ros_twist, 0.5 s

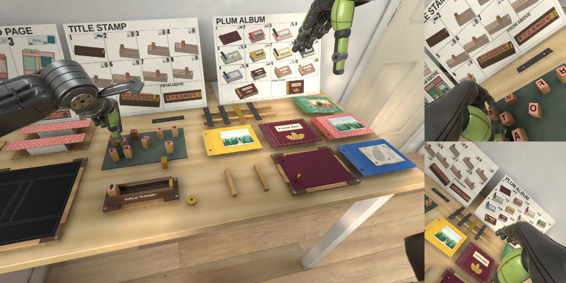R 420 -327 278, 0 0 -100, 100 0 0, 96, tips 15 -12 123, 21 106 124, 4 106 125, -13 107 122, -28 104 102. L 575 105 60, -1 0 -100, -100 -1 1, 16, tips 15 -25 124, 15 -69 126, 7 -43 74, -10 -40 66, -22 -39 59. Base. Camera 102 -25 416, 70 -21 -68, -28 -96 0

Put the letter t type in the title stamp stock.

right_twist: {linear: {x: 0.000, y: 0.000, z: 0.000}, angular: {x: 0.00, y: 0.00, z: 0.00}}
right_gripper: {position: 0.096}
right_thumb: {thumb_x: 0.000, thumb_y: 0.000, thumb_z: 0.000}
right_index: {index_x: 0.000, index_y: 0.000, index_z: 0.000}
right_middle: {middle_x: 0.000, middle_y: 0.000, middle_z: 0.000}
right_ring: {ring_x: 0.000, ring_y: 0.000, ring_z: 0.000}
right_little: {little_x: 0.000, little_y: 0.000, little_z: 0.000}
left_twist: {linear: {x: 0.007, y: 0.003, z: -0.021}, angular: {x: 0.00, y: 0.00, z: -0.02}}
left_gripper: {position: 0.017}
left_thumb: {thumb_x: 0.000, thumb_y: 0.000, thumb_z: 0.000}
left_index: {index_x: 0.000, index_y: 0.000, index_z: 0.000}
left_middle: {middle_x: 0.000, middle_y: 0.000, middle_z: 0.000}
left_ring: {ring_x: 0.000, ring_y: 0.000, ring_z: 0.000}
left_little: {little_x: 0.000, little_y: 0.000, little_z: 0.000}
cmd_vel: {linear: {x: 0.000, y: 0.000}, angular: {z: 0.000}}
